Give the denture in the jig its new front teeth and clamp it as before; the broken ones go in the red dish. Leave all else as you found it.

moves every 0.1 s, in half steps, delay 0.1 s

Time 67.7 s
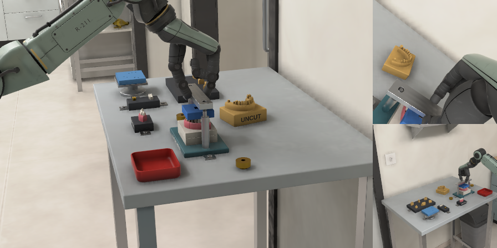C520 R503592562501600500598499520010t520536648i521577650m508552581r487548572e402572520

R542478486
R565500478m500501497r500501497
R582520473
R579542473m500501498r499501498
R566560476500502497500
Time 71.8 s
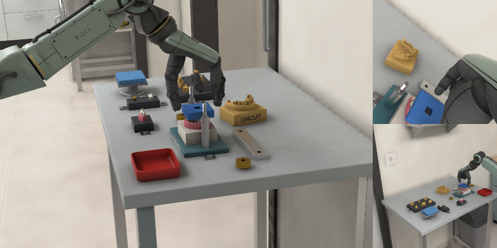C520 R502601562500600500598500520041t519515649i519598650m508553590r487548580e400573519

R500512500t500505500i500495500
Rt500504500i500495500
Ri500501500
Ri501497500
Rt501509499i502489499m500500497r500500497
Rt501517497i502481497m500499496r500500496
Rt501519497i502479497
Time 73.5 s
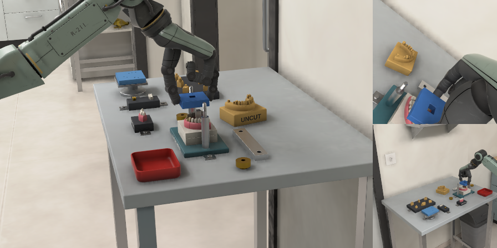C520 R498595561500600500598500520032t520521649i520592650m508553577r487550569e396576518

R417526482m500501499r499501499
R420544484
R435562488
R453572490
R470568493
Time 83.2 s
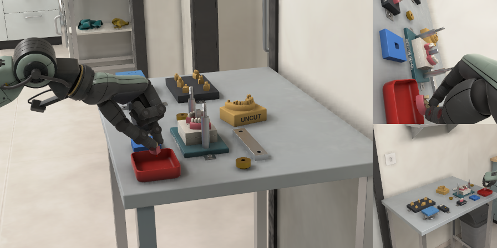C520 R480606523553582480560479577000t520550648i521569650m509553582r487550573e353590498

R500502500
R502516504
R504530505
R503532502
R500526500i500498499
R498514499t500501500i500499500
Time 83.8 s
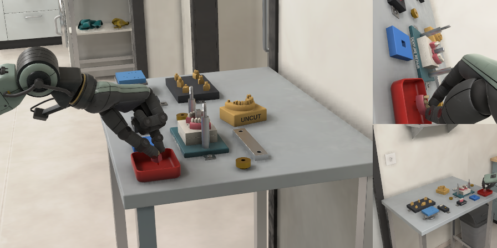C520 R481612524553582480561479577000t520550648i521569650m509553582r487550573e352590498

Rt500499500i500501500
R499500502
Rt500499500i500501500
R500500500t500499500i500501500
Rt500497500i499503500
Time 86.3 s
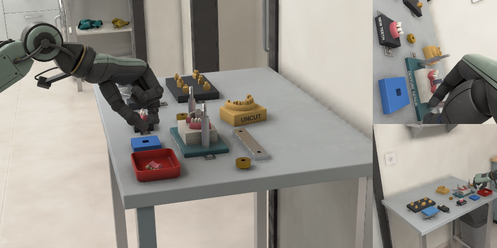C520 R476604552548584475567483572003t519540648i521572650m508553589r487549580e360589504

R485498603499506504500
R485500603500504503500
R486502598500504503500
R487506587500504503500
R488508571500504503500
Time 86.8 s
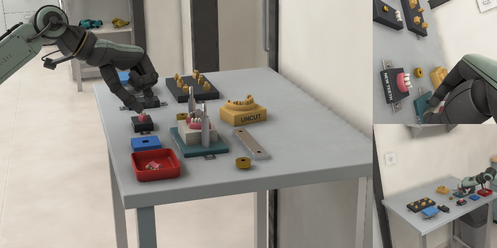C520 R472604581544585472572486568003t519540648i521572650m508553589r487549580e368586516

R492508549500502503500
R496508529
R498506513
hold
hold
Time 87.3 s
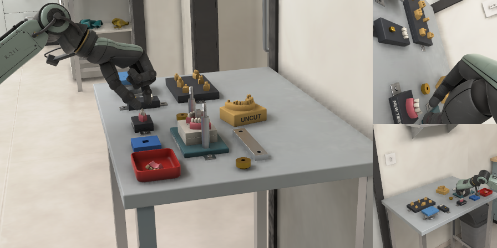C520 R471606587543586471572486568003t519540648i521572650m508553589r487549580e370585520

hold
R500506497500496500500
R501514496502492501500
R500518497
R500520497501498498500
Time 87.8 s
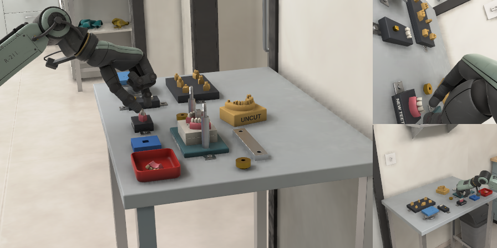C520 R471608586543586474570486570003t519540648i521572650m508553589r487549580e369586518

R500520500
R500516500
R500508500
hold
hold
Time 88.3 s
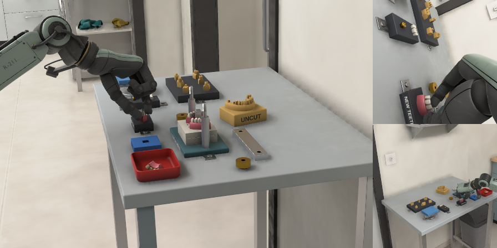C520 R471612586544586474569485571003t519540648i521572650m508553589r487549580e368586517

Rt500502500i500496500
Rt500504500i501495500
Ri501494500
Rt500503500i501494500
Rt500503501i500499500
Rt500503500
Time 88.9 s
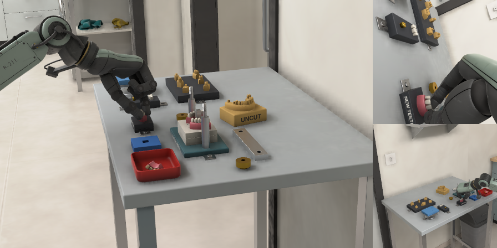C520 R471612586544586474569485571000t519544649i522567651m508553589r487549580e368586517

Rt500501500i500495499
Rt501504498i502490497m500500499r500500499
Ri502489497m500500496r500500496
Rt501506498
Ri501491497m500500496r500500496
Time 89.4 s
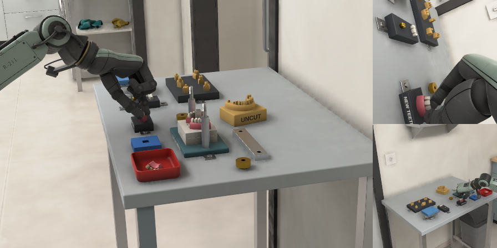C520 R471612586545586474569485571000t520545648i522565651m508553587r487549577e369586518

Rt500507498i501490497m500500496r500500497
Rt501508497i502489496m500500496r500500497
R498500499t501509497m500500496r500500497
R498494499t501507498m500500496r500501497
R498488499t501506498i502490497r500501497
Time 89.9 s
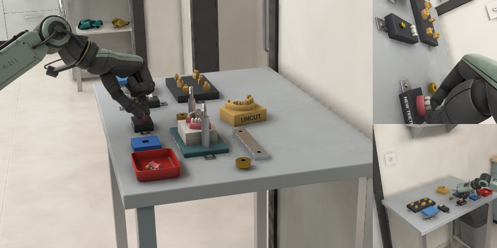C520 R471611586544586474569486571000t520546648i522565651m508553580r487549572e368586517

R500482500t500505499i501493498m500500497r500501497
R505476496t500503499i500496499m500501499r500501498
R512468487501500498500m500500501r500501501
R523464472501500496500m500500503r500500503
R535462459500500493500
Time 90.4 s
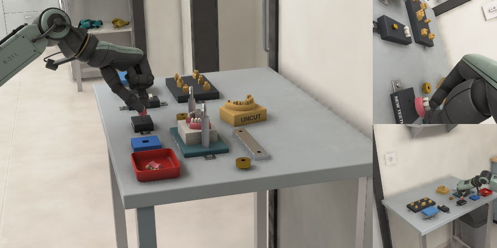C520 R473604583546585474569484571000t519545648i522564651m508553579r487551570e370586517

R544468450501500491500
R546476447503500490500m500500502r500499501
R547484445501500491500
R548488444501500491500
R548494444503502490500
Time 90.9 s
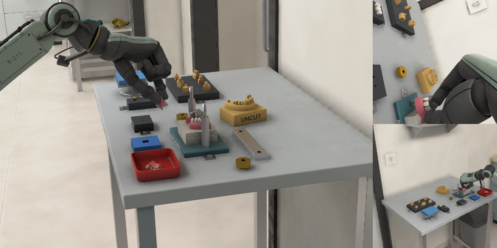C520 R485598570552582476567478570000t519544648i522564651m508553582r487549572e372586513

R545504444503502490500
R537512455t501505499i501495499
R522518474501500496500t501504499
R511516488i500496498
R502508497t501503499i500496498
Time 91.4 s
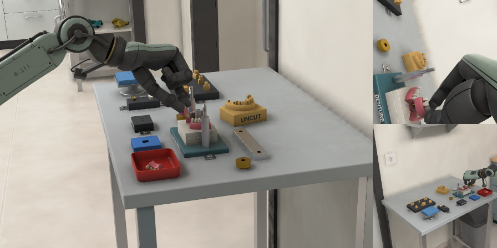C520 R495601558557579477566473570000t519544648i522563651m508553582r487549573e372587509

R500502500
hold
hold
R502500501503506502500
R505500504505514504500
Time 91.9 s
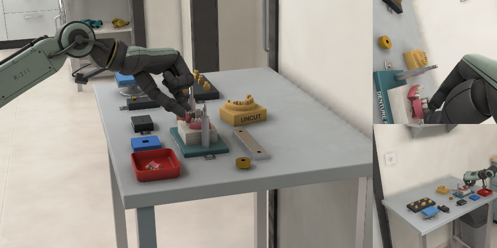C520 R495601558556579476568472568000t519542649i523561650m508553582r487549573e372587510

R506502505506518505500
R506504505506518505500
R504502501505514504500
R502502501503510502500
R503504502
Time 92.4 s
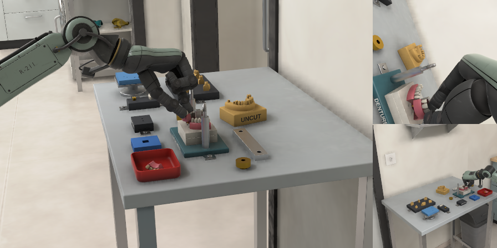C520 R496602559550583473577472557000t519542649i523561650m508553582r487549573e375585512

R504506501
R503506500
R502506501
R502506501
hold
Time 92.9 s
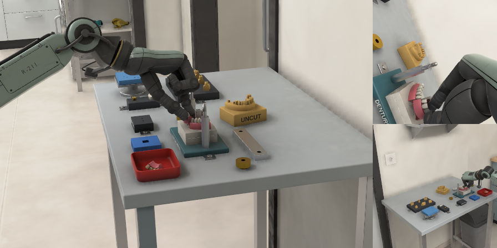C520 R497603559549583473578472556000t519542649i523561650m508553582r487549573e375585513

R500502500
R500504500
R500506500
R500506500
R500506500502500501500
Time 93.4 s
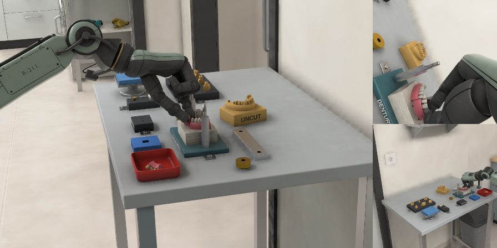C520 R497605559549583473578472556000t519542649i523561650m508553582r487549573e375585513

R501506498500500503500
hold
hold
hold
Rt501503499
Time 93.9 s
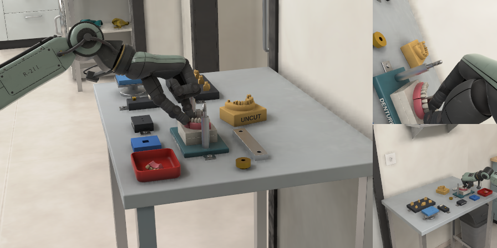C520 R497606559548583473578473556000t519542649i523561650m508553582r487549573e375585513

Rt500499500
Ri500501500
Ri500502501
Rt500500499
Rt500499500i499503501
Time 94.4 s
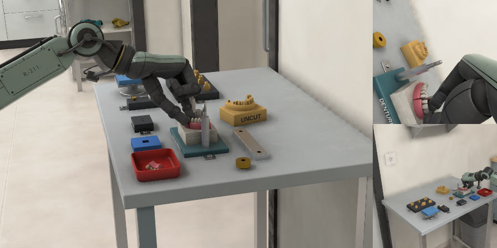C520 R497606559548583473578473556000t519540649i523561650m508553582r487549573e375585513

Rt501495500i499507501
Rt500494500i498513500m500500504r500499503
Rt500496500i498514499m500499505r500499505
Rt500499500m500500506r500499506
Rt500502500i498513500m500500503r500500504
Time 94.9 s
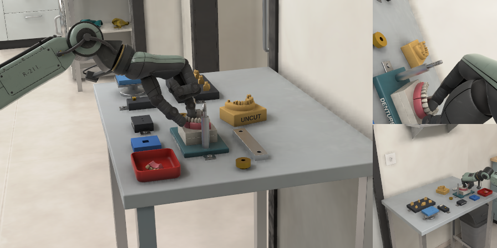C520 R497606559548583473578473556006t519535649i522567647m508552587r487548577e375585512

Rt500503500i498513502m500500502
Rt500504500i498513503m500500501
Ri498514504r500500501
Rt500503500i497515504
Ri497515505
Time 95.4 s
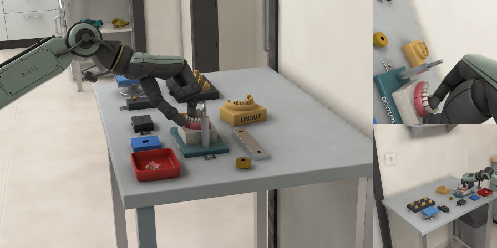C520 R496606559548583473578473556002t519539649i522568647m508553589r487548580e375585512

Ri497515504
Ri497516504
Ri497517504
R506500502
R506494502i497518504
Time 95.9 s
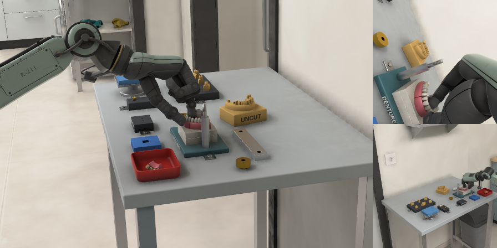C520 R496606559548583473578473556002t519540649i521570650m508553589r487548580e374586512

R508482503
R510470503i497517502
R510464503
R507476500
R504492501i499502500
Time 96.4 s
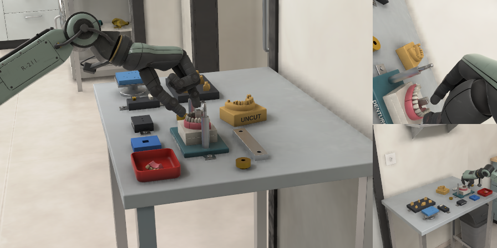C520 R497600559548583473578473556010t519540649i519587652m508553589r487548580e376585513

Ri501489498
Ri502487498
hold
hold
R496492499504504505500t500498500i500500499
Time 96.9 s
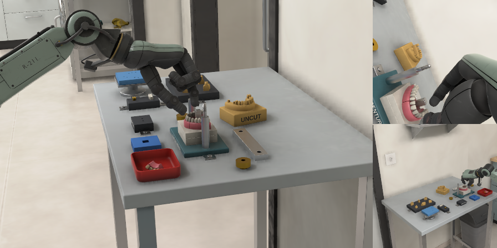C520 R497600559548583473578473556004t519540649i521573650m508553589r487548580e376585513

R490486497507508510500t500494500i499504500
R478486496513512517500t500491500i499508500
R469488495518516520500t501489500i499511500
R466494493520516524500t501489500i499511500
R464500491520516524500t500489500i499511500
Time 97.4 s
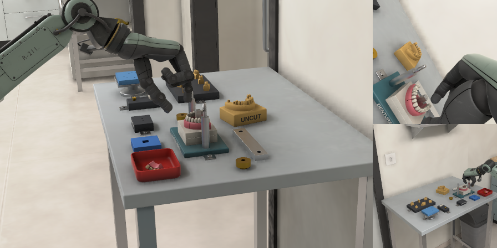C520 R490597558531593480588479543021t520528649i520584650m508553589r487548580e378584514

R461506492520518524500t500489500i500511500
R461514492518518526500t500488500i500511500
R461522492518516526500t500490500i500510500
R464532491518516523500
R470544493513514519500
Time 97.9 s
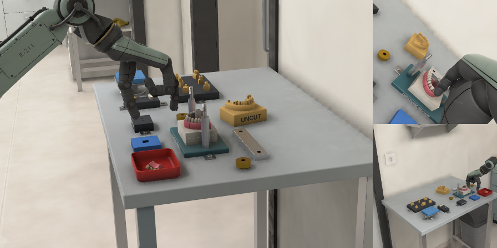C520 R477604556506600496597495524045t519512649i520600650m508553589r487548580e377585512

R479550495509510514500
R488544496506506509500
R494530498
R497516500
hold
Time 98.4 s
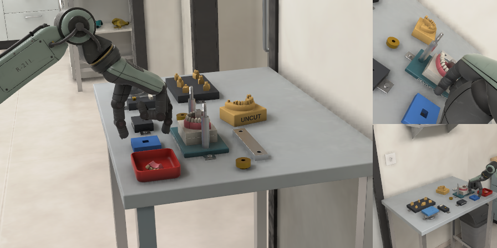C520 R474613556500600500598500520045t519512649i520601650m508553589r487548580e374586510

hold
hold
R500512500
R500526500t500503500i500499500
R500528500501500498500t500507500i500495500
R500522500t500510500i500492500
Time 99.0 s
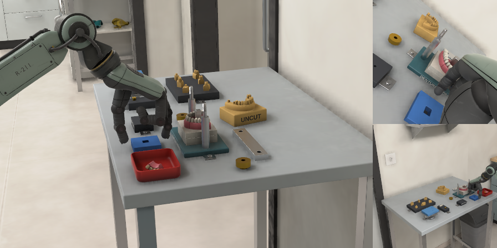C520 R474617556500600500598500520042t519515649i520599650m508553589r487548580e372587509

Rt500505500i500490500
R500502500t500504500i500495500
hold
Rt501511498i501491498m500500497r500500497
Rt502519497i502483497m500500496r500500496
Rt501520496i502481496
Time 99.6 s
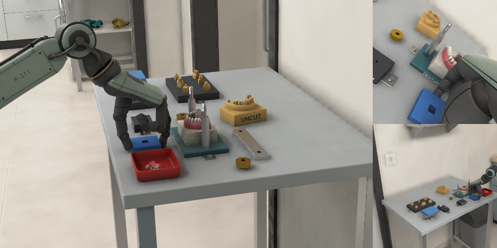C520 R474618556500600500598500520033t520521649i520593650m508553587r487548577e372587509

Rt501521496i502479496m500500496r500500496
Rm500500496
R500496500m500500496r500500497
R502480501i503479497m500500496r500501497
R506462502
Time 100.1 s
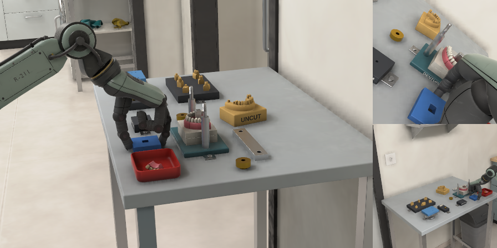C520 R474618556500600500598500520032t520521649i519592650m508553581r487548573e372587509

R516440505m500500497r500501497
R533424506m500500497r500501497
R550426509
R565438512m500501498r500501498
R575454515500498500500
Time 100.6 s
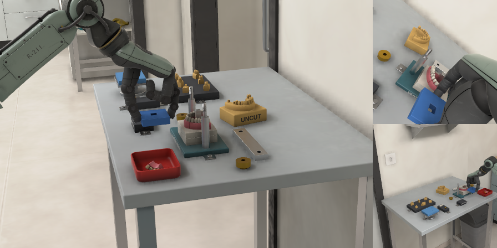C520 R483601558501600500598499520032t519521649i519592650m508553577r487550569e387581515

R578468515
R569488513
R557504514
R536516509
R516518502
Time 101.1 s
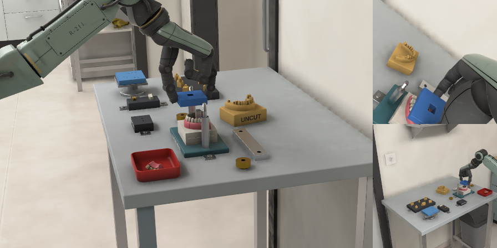C520 R502596562500600500598500521033t519521649i519592650m508554576r487551568e401573520

R503512500
R500506500
Rr500501499
R500500500
hold
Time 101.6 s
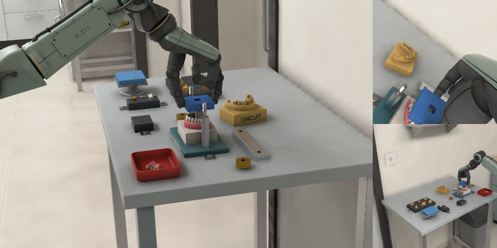C520 R503598562501600500598499521033t519521649i519592650m508554576r487551567e400573519

R498504499
R498510499
R500512500
R500512500
R500514500
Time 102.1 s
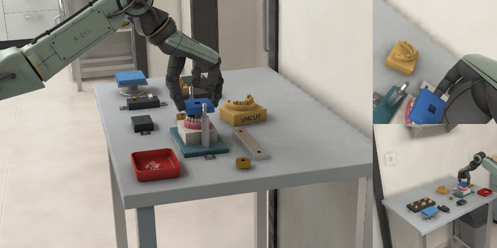C520 R503601562501600500598499521033t519521649i519592650m508554576r487552567e399574519

R498512499
R498506499
R500502500
hold
hold
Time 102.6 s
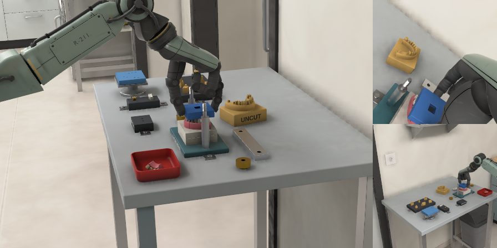C520 R503603562501600500598499521033t519521649i519592650m508554576r487552567e399574519

Rt500516498i502484498
Rt500505499i501495499
Rt500499500i500501500
hold
hold
Rt500499500i500501500
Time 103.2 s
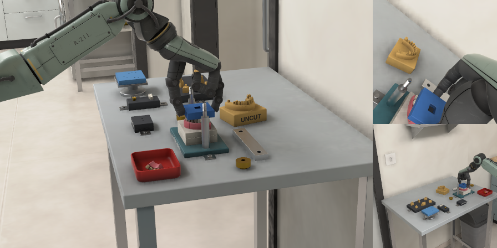C520 R503603562501600500598499521036t519519649i519595650m508554576r487552567e399574519

Rt500497500i500503500
Rt500492500i500507500m500499504r500499504
Rt500494500i500505500m500500507r500498506
Ri500502500m500500507r500499506
Rm500500507r500499507
R500494500m500499506r500499506
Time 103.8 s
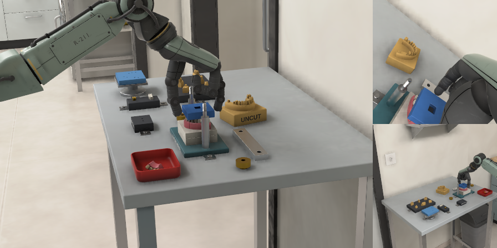C520 R503603562501600500598499521045t519512649i519600650m508553585r487550575e399574519

R500486500m500499505r500499505
R500478500r500499503
R501474498t500502500i500499500m500500502
R514466495t500506500i500495500
R531458491t500509500i500492500
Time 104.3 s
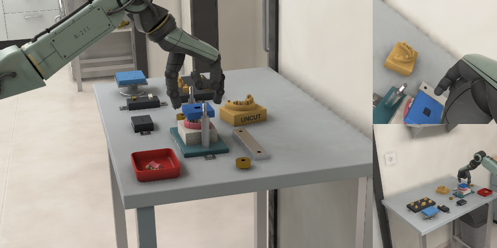C520 R504596561501600500598499521042t519514649i519598650m508552590r487548579e401572519

R555466483t500511500i500490500
R574482477t500511500i500489500
R579506473t500502500i500497500m500500499
R572530476t501508499i501490499m500500497r500500498
R558554481500502500500t500499500i500497500m499500500r500500501
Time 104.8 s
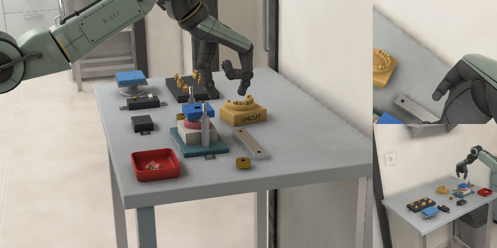C520 R522595555500600500598500521024t519526649i520586650m508552589r487548579e415562519

R542568486t500502500m500500501r500500501
R526570492t500505499i500494499m500500501r500501500
R512562497t500501500i500501500m500500501r500501500
R504546498i500501500r499500500
R500530500r500499501
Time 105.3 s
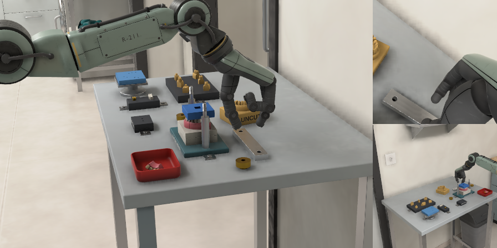C520 R529611553499600500598501520019t519529648i520583650m508552589r487549579e418559518

R497514500
R499504502
hold
hold
R498514499500498500500t500501500i500499500
R498528496t500504499i500496499m500500499r500500499
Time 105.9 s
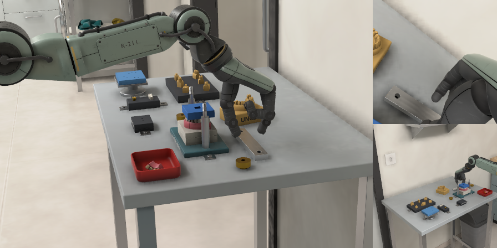C520 R529613553500600500598500520021t519528648i520583650m508552590r487548580e418560518

R500530497500498500500t500501500i500499500m500501500
R500524500t500504500i500497500
R500512500t500506501i500494501m500500501
R498504499t500509500i500496500
Rt500504500i500495500
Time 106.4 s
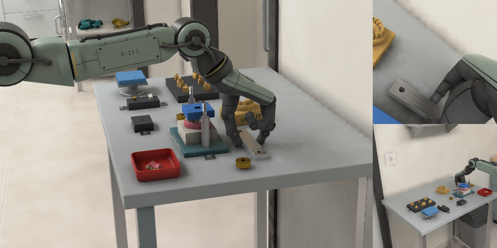C520 R529619553500600500598500522013t519534649i520579651m508553590r487548579e418560517

Ri501494499m500500499
Rt501508498i502487497m500500497r500501498
Rt502515495i503481494m500499496r500500496
Rt502517495i503481494m500500496
Rt502518494i503481494m500500496r500500497
R498500499t502518495m500500496r500500497
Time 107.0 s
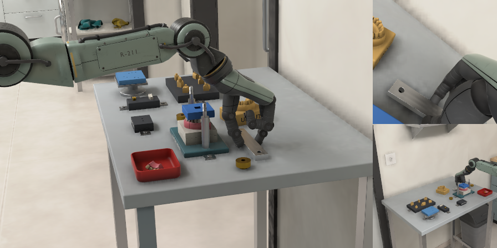C520 R529619553501600500598499522010t519535648i521577650m508552585r487548575e418560517

R497482500m500500496r500500497
R496456502m500500496r500501497
R489426505m500500496r500501497
R480408508
R463404513m500500497r500501497
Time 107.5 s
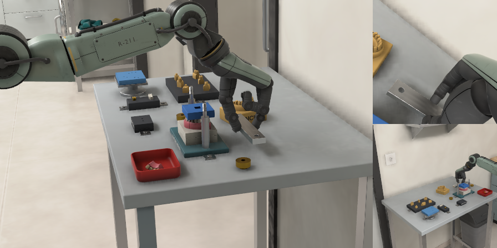C520 R525602554501600500598499522010t519535648i521577650m508552579r487549570e416562518

R450412518
R434428524500502500500m500501498r500501498
R426444528
R426468528m500501499r500501499
R435492522
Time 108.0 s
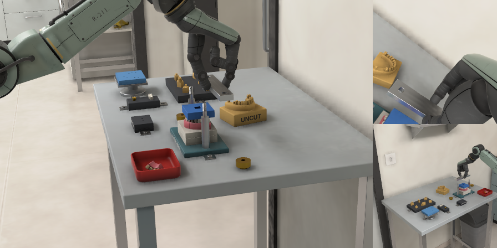C520 R507587560502600500598498521010t519535648i521577650m508554576r487551568e407568520

R458510514
R480518508
R492514504
hold
R500498500
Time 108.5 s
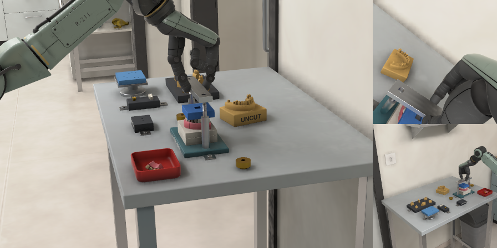C520 R502590562501600500598499521011t519535648i521577650m508554576r487551568e402571520

hold
hold
R503506500500502500500
R503512500
R500516500
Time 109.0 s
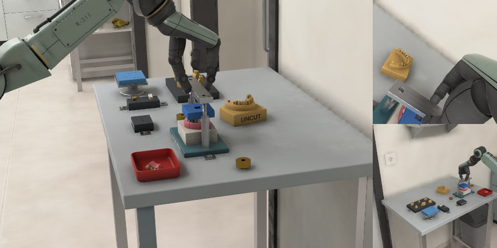C520 R503592562501600500598499520011t519535648i521577650m508554576r487551568e402571520

R500518500
R500522500
R500524500
R500522500
R500516500
